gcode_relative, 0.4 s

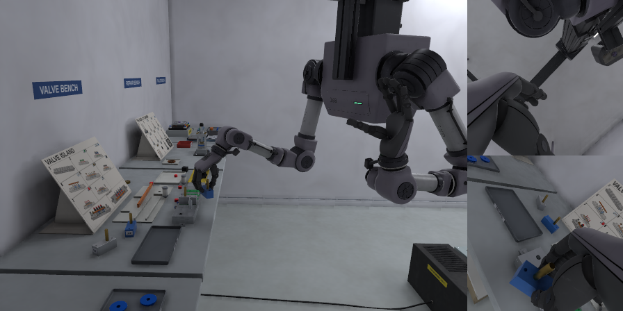R 481 -272 116, 0 1 -100, 99 13 0, 22, tips 15 28 124, 22 65 125, 5 65 125, -12 43 56, -28 41 51. L 244 278 483, 76 -17 62, 61 -13 -78, 96, tips 15 12 123, 26 -105 124, 5 -106 125, -16 -106 122, -40 -102 103. Base. Camera 808 894 545, -34 -91 -24, -94 35 1

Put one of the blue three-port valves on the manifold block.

T1 G91 G1 X0.0 Y0.0 Z0.0 A0.0 B0.0 C0.0 S7.1
M100 (base) 1.0 17.4 -4.8
